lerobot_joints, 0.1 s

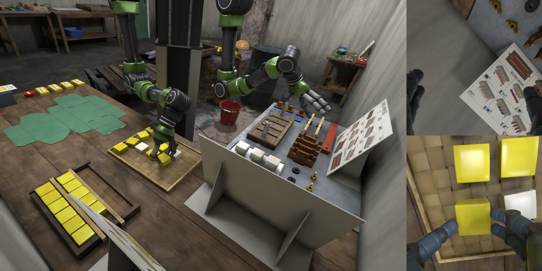R joints -36 3 102 -39 -94 -108, 452 -33 64, 0 0 -100, -75 66 0, 41, tips 0 -30 145, 12 28 146, -12 28 147. L joints 36 1 134 -32 -110 -43, 416 548 287, 61 56 -56, -77 25 -59, 126, tips 0 75 145, 12 -74 147, -12 -74 147. Torso joints 650. Base. Camera 1061 21 622, -80 12 -58, 7 99 11
{"right_j1.pos": -36.3, "right_j2.pos": 2.5, "right_j3.pos": 102.0, "right_j4.pos": -39.0, "right_j5.pos": -93.7, "right_j6.pos": -108.5, "right_grip.pos": 32, "right_thumb_x.pos": 0.0, "right_thumb_y.pos": -29.6, "right_thumb_z.pos": 145.0, "right_index_x.pos": 11.5, "right_index_y.pos": 28.5, "right_index_z.pos": 146.4, "right_middle_x.pos": -11.5, "right_middle_y.pos": 28.3, "right_middle_z.pos": 146.5, "left_j1.pos": 36.0, "left_j2.pos": 1.0, "left_j3.pos": 134.4, "left_j4.pos": -31.7, "left_j5.pos": -110.2, "left_j6.pos": -42.5, "left_grip.pos": 100, "left_thumb_x.pos": 0.0, "left_thumb_y.pos": 75.2, "left_thumb_z.pos": 145.4, "left_index_x.pos": 11.5, "left_index_y.pos": -74.0, "left_index_z.pos": 146.5, "left_middle_x.pos": -11.5, "left_middle_y.pos": -74.0, "left_middle_z.pos": 146.5, "t1.pos": 649.8, "forward.pos": 0.0, "left.pos": 0.0, "turn_left.pos": 0.0}

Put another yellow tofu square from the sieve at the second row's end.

{"right_j1.pos": -30.9, "right_j2.pos": 6.2, "right_j3.pos": 102.5, "right_j4.pos": -37.8, "right_j5.pos": -93.7, "right_j6.pos": -115.4, "right_grip.pos": 21, "right_thumb_x.pos": 0.0, "right_thumb_y.pos": -23.5, "right_thumb_z.pos": 143.6, "right_index_x.pos": 11.5, "right_index_y.pos": 23.1, "right_index_z.pos": 145.1, "right_middle_x.pos": -11.5, "right_middle_y.pos": 22.5, "right_middle_z.pos": 145.6, "left_j1.pos": 36.0, "left_j2.pos": 1.0, "left_j3.pos": 134.3, "left_j4.pos": -31.7, "left_j5.pos": -110.2, "left_j6.pos": -42.5, "left_grip.pos": 100, "left_thumb_x.pos": 0.0, "left_thumb_y.pos": 75.2, "left_thumb_z.pos": 145.4, "left_index_x.pos": 11.5, "left_index_y.pos": -74.1, "left_index_z.pos": 146.5, "left_middle_x.pos": -11.5, "left_middle_y.pos": -74.1, "left_middle_z.pos": 146.5, "t1.pos": 649.8, "forward.pos": -0.1, "left.pos": -0.1, "turn_left.pos": 0.0}
